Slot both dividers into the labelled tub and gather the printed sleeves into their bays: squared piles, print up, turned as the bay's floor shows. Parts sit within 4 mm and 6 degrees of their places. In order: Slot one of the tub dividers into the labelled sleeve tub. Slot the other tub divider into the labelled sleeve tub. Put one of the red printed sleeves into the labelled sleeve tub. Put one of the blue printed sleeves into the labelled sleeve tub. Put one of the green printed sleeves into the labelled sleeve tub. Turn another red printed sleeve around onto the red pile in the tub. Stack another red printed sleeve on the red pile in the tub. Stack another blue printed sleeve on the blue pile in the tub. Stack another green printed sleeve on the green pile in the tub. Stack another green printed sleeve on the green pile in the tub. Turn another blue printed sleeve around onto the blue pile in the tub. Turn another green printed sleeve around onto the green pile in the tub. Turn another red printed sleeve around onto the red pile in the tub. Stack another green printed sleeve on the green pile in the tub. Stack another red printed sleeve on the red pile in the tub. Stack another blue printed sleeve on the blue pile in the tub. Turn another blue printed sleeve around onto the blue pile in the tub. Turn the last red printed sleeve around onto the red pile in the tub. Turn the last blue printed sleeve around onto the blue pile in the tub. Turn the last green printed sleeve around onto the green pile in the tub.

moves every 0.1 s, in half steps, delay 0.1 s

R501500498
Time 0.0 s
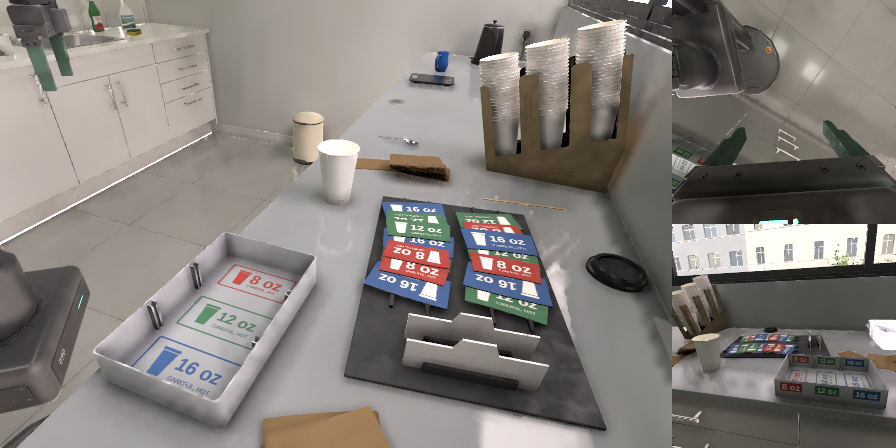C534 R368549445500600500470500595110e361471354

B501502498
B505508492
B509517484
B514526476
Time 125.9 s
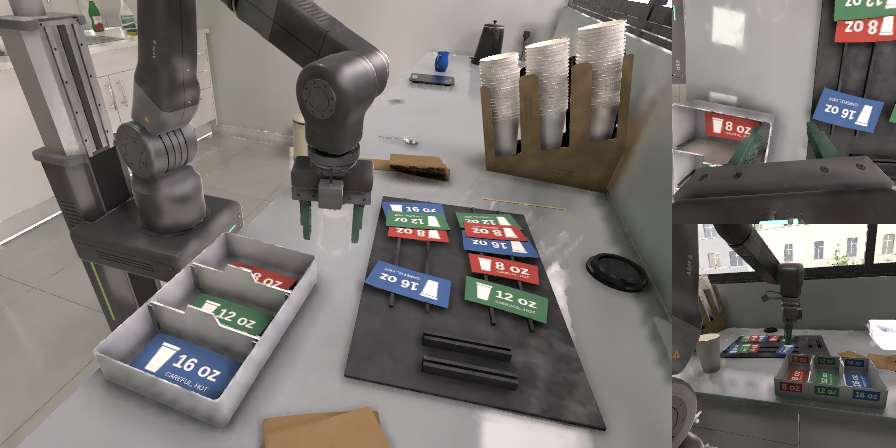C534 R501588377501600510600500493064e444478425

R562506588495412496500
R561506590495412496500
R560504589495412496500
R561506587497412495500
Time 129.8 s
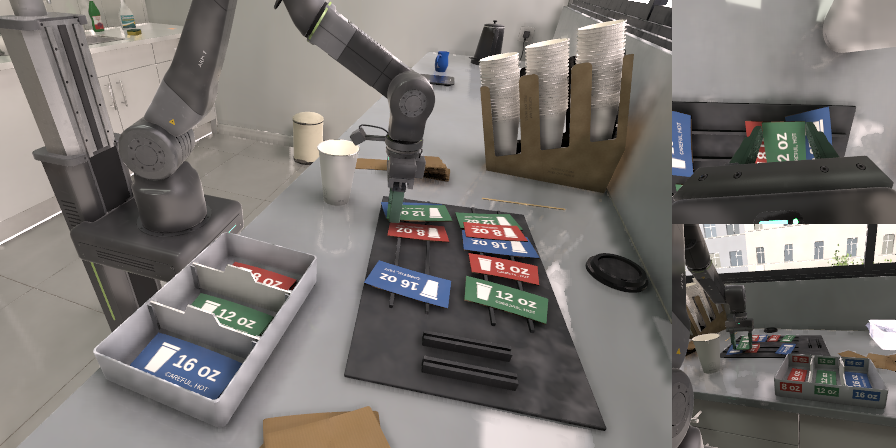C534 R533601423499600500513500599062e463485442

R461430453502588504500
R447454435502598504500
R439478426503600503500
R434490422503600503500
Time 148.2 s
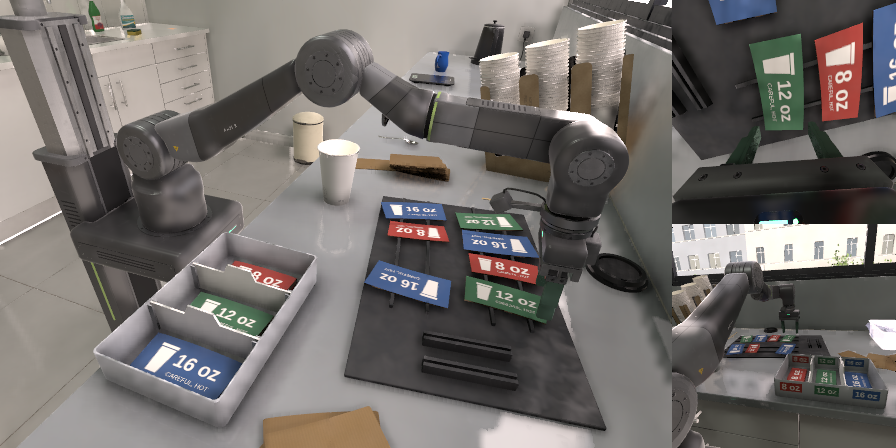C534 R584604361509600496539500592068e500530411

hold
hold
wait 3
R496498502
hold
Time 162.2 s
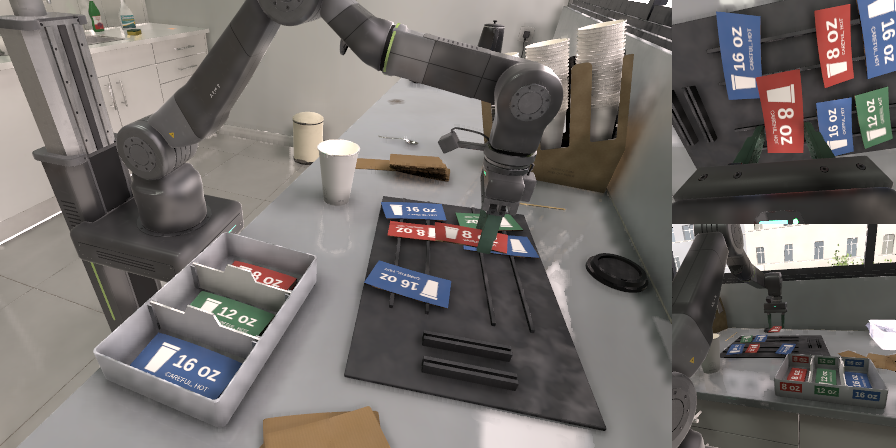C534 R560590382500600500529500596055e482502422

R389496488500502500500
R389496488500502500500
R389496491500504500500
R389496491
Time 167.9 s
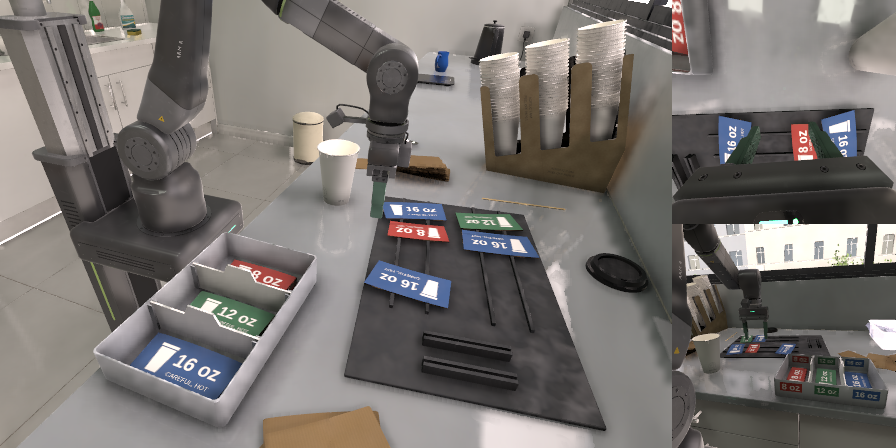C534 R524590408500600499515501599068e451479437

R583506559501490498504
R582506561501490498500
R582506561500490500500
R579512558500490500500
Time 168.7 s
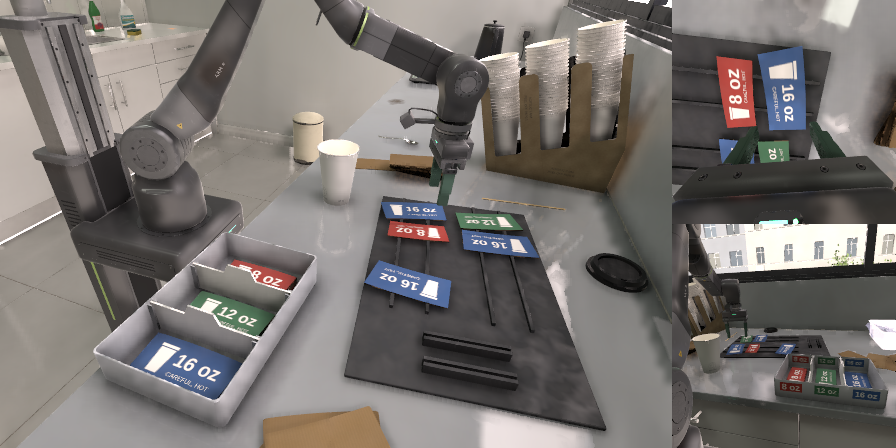C534 R557596432500600500501500600072e476494446

R503538503
R498522499
hold
hold
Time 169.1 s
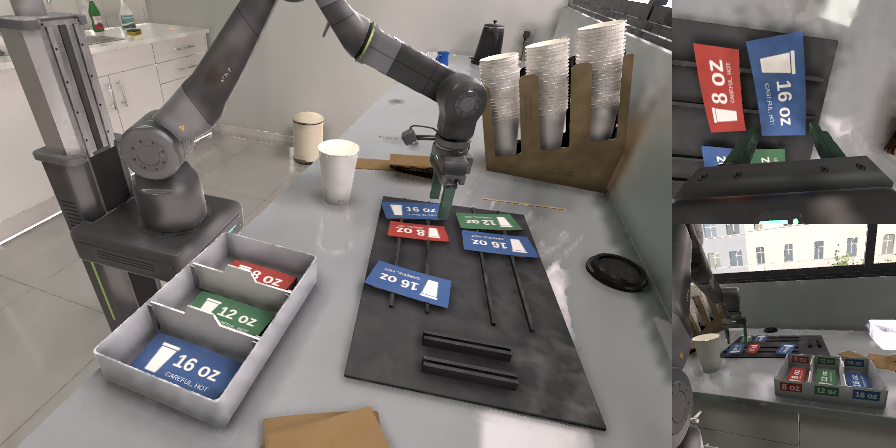C534 R559605433500600500500500600072e481498447

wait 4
R496496499
hold
hold
R498500499
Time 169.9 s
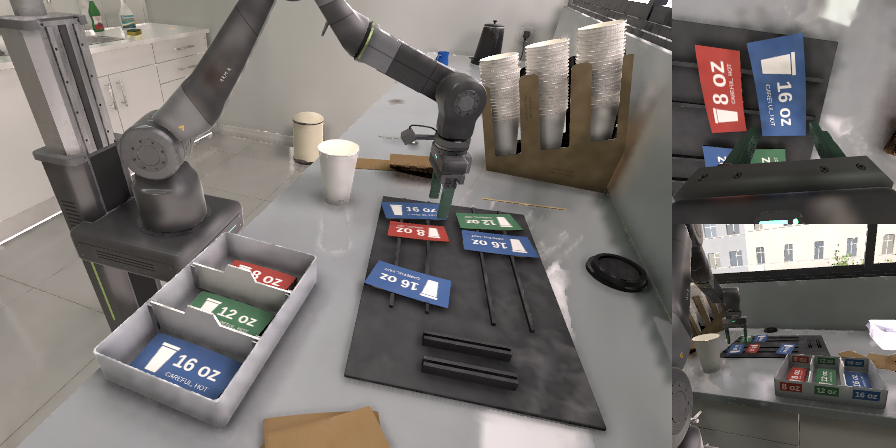C534 R559605433500600500500500600072e480498447

hold
R498508499
R498514499
R498516499
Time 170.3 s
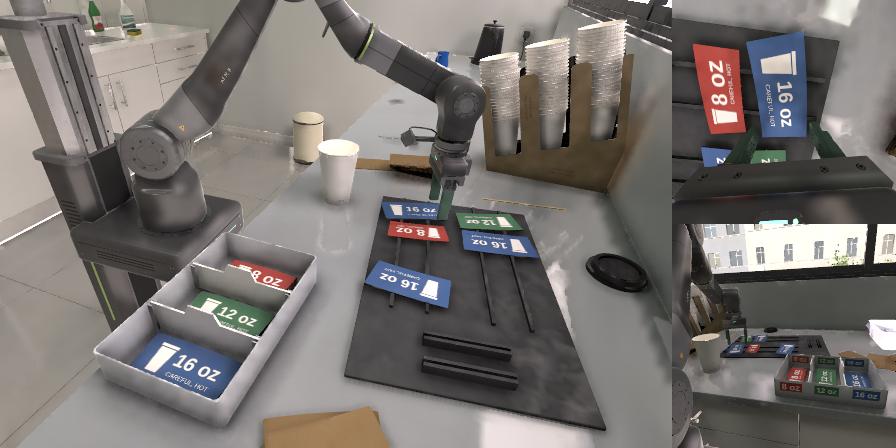C534 R559606433500600500500500600072e481498447

R498510499
R497504500
hold
R497500500499500502497
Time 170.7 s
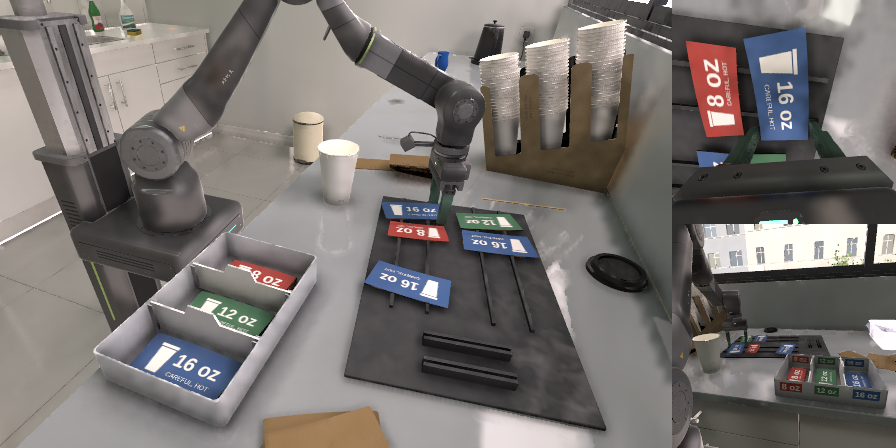C534 R559608433500600500500500600072e482499447

hold
hold
R497500497500500500497
hold
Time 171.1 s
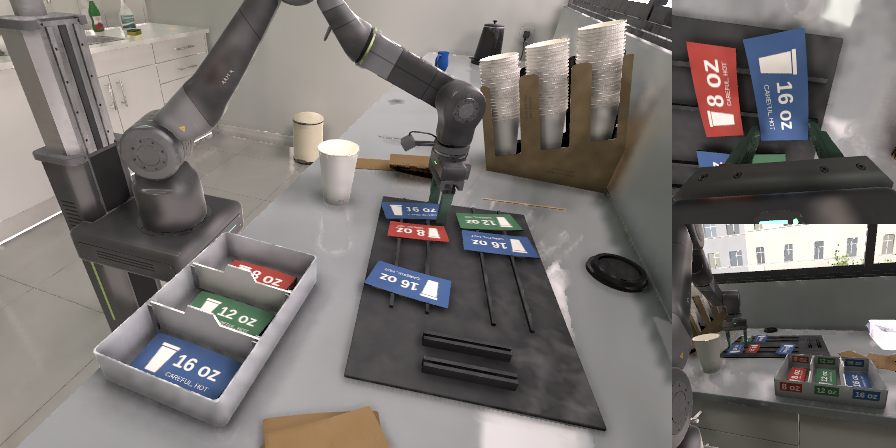C534 R559608433500600500500500600069e482499447

hold
R498494499
R498480499
R498456499500500497500
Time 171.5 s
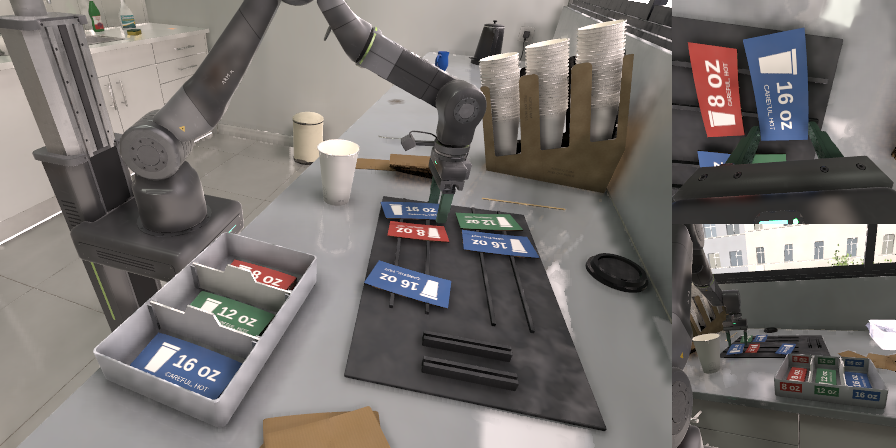C534 R559607433499600500500500600069e482499447

R496430499500502497500
R486416489498504499500
R473414470498506499500
R456430449498508496500
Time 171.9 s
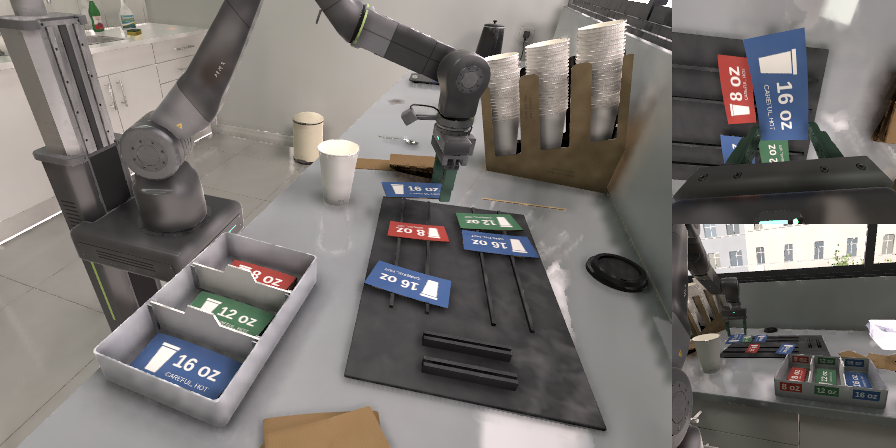C534 R558594432501600499502501600069e476494446

R439458433498508496500
R429480422498506499500
R429492420498506499500
R429496420497508497500
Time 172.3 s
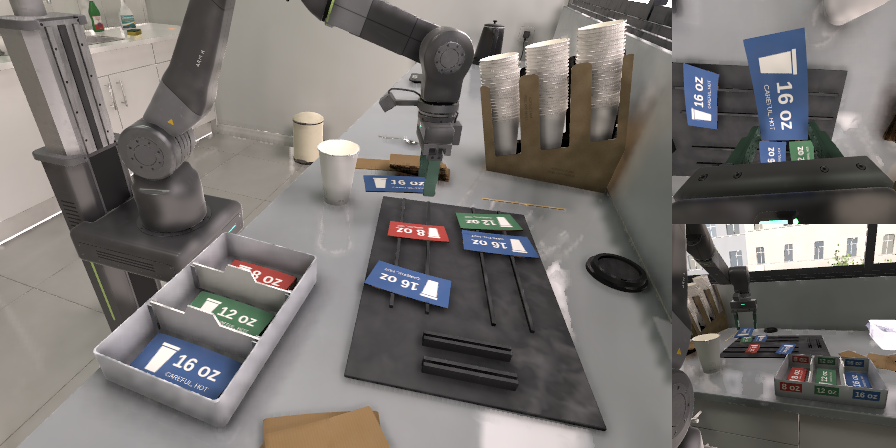C534 R544584416503600498508502600069e463485441

R427498421497508497500
R426498420497508497500
R426496420497508497500
R427496421497506497500
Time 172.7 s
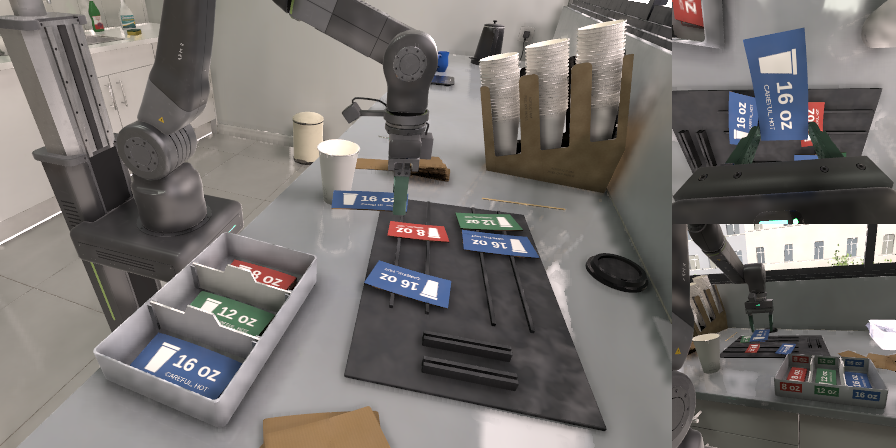C534 R528584398505600496514503599069e453480435

R429496422497506497500
R427498421497508497500
R427496421497508497500
R429496420496506499500
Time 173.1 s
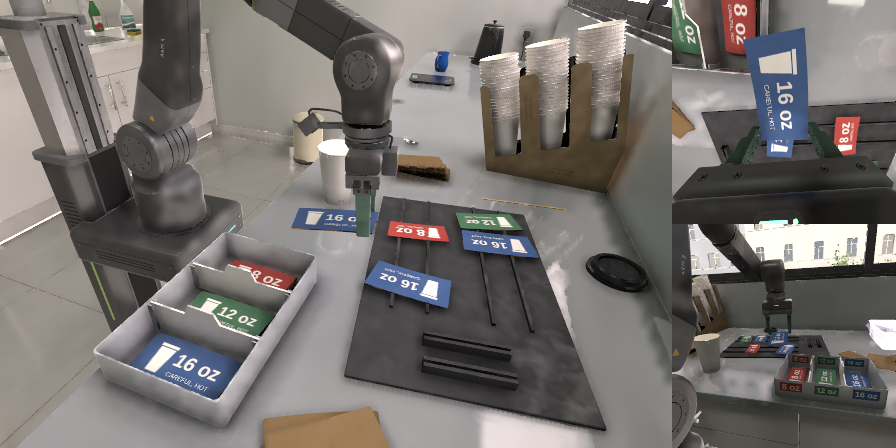C534 R515583382507600494519504598069e444477430

R429496420496506499500
R429498422497508497500
R429498422498508499500
R427496421497508500500
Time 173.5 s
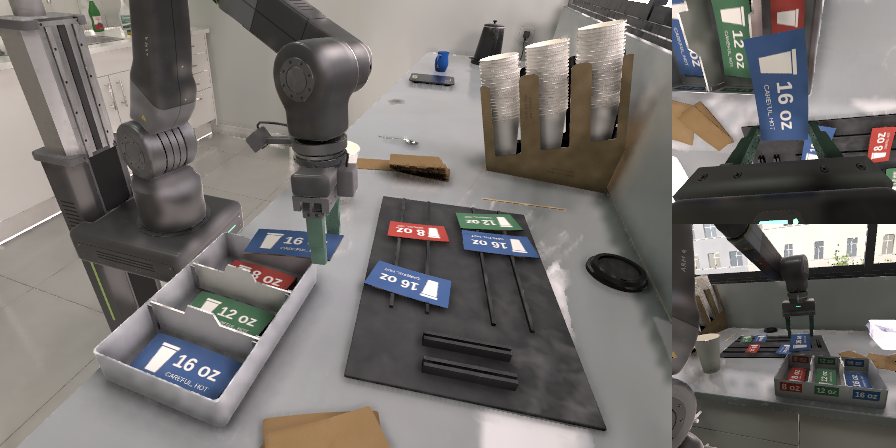C534 R499583365509599492524506597069e438476425

R427496421496506499500
R427498421497506497500
R429498422497508497500
R432498422496508499500
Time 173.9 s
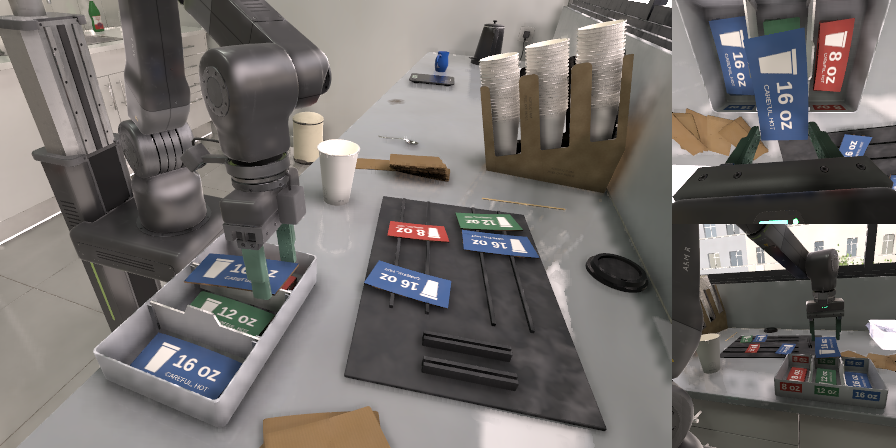C534 R481583345510599490530506595069e434476419

R430498424496506499500
R442506435496506499500
R457520455
R476532476
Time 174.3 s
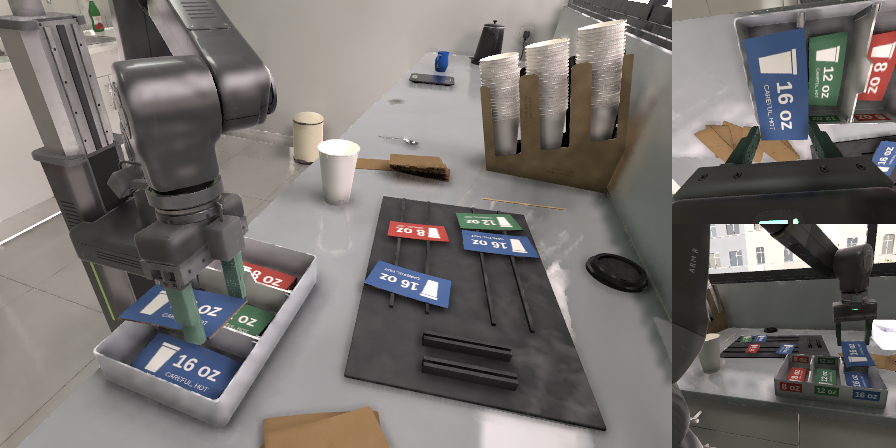C534 R468584329511599487534508594069e432478411

R490540490
R497544500
R499540502
R500526503
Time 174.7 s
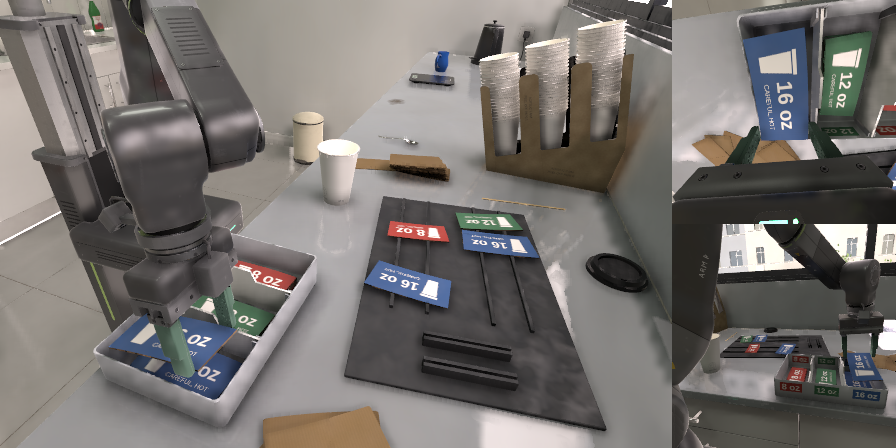C534 R465593326510599487534509593069e433481406

R500510503
hold
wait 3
R499498504
hold
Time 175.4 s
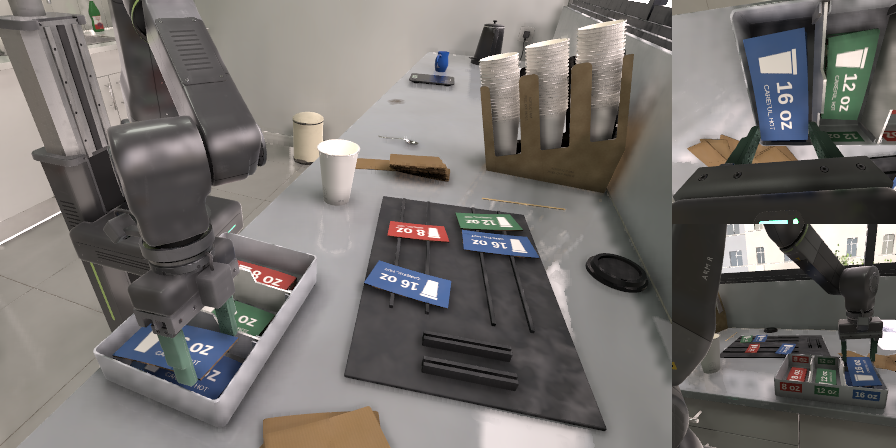C534 R466595326510599487534509593069e435482404

hold
hold
R500502503500502500500
R502506504
R502508504
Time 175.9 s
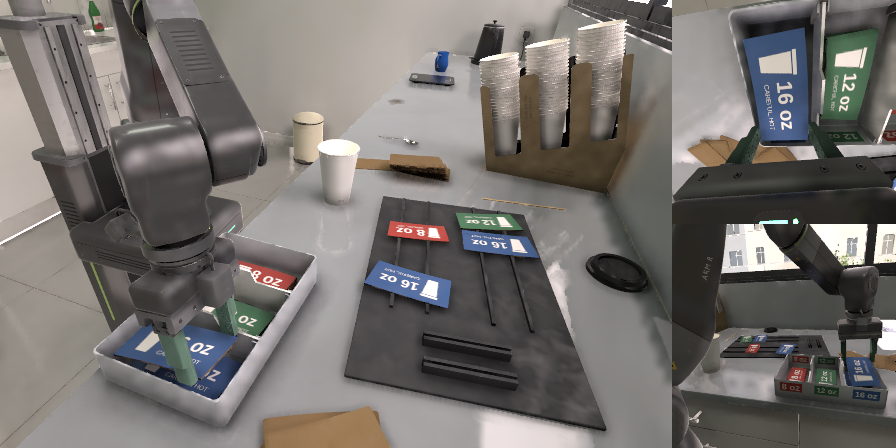C534 R466596327510599487535509593069e435482404

R501506506
R502504507
R501504506503500497500
R501506506507500495500
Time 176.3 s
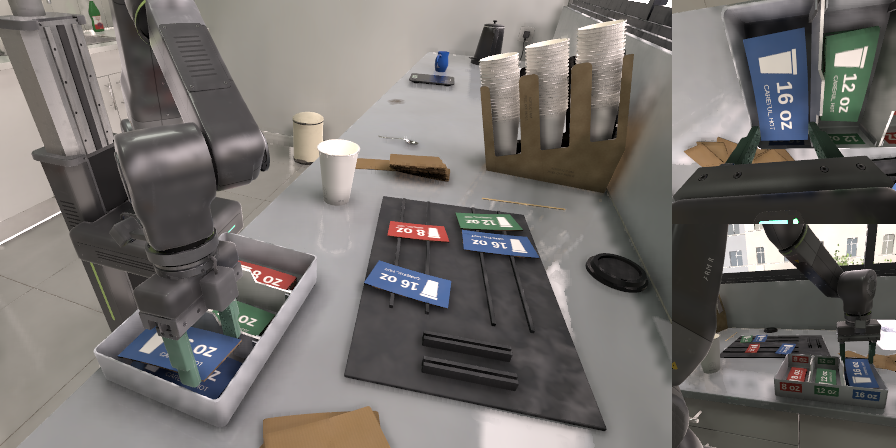C534 R466597327510599487535508593069e435482403

R500508503508500496500
R499508502507500498500
R499508502504500498500
R499508502504500498500
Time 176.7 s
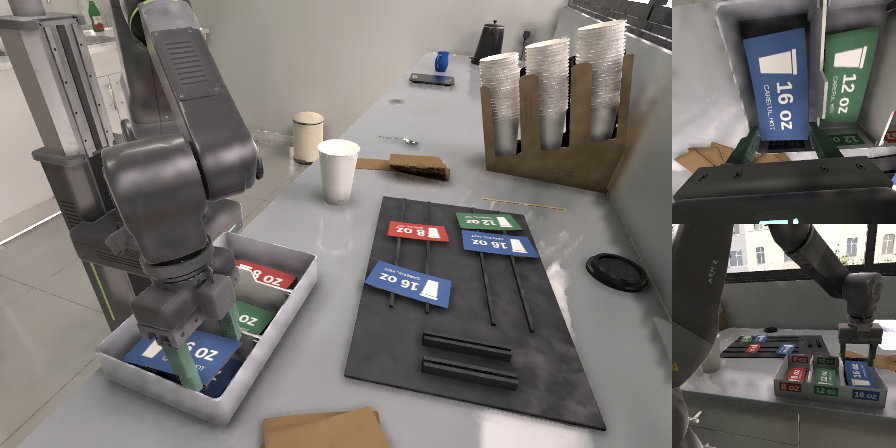C534 R466599327513599493535502593069e435483401

R499510502
R499508502503500500500
R499508502
R499508502
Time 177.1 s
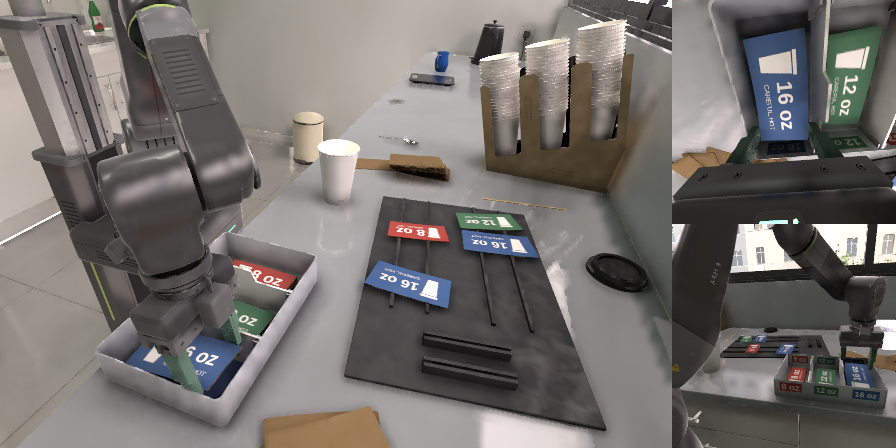C534 R466602327514599495535500594069e436484399

R500510503
R500510503500500500503
hold
R499500502
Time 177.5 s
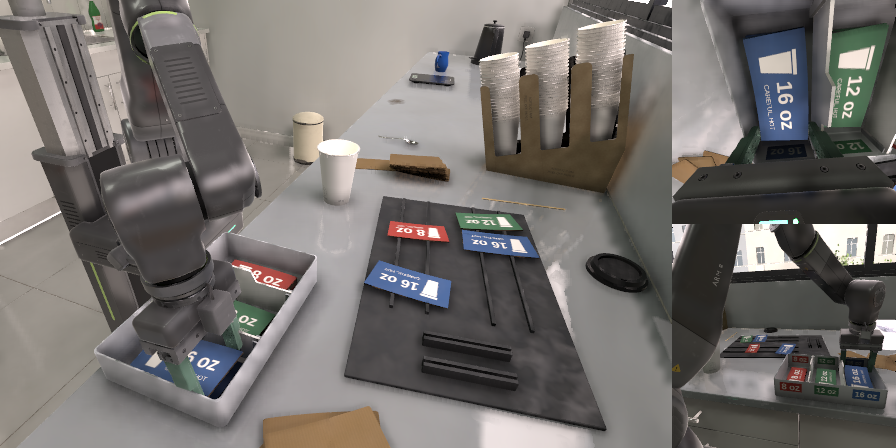C534 R466604327513599495535500594069e437485397

hold
hold
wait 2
R499498502498500499497
hold
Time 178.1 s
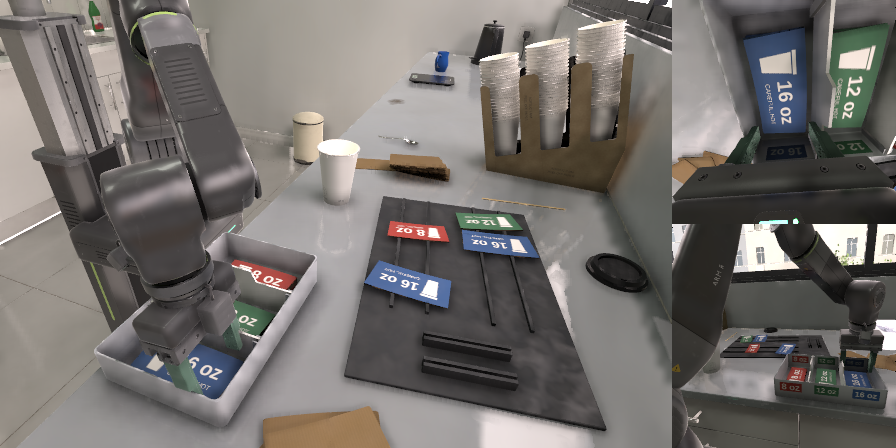C534 R466604327513599495535500594070e437485397

hold
hold
R500498503500500500497
hold
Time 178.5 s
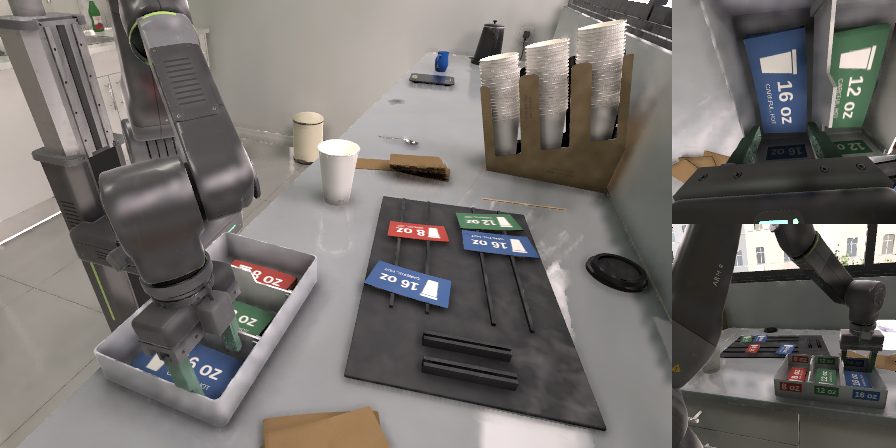C534 R466604327514599495535500594067e437485397

R500492503
R499476502
R497454503
R497432503
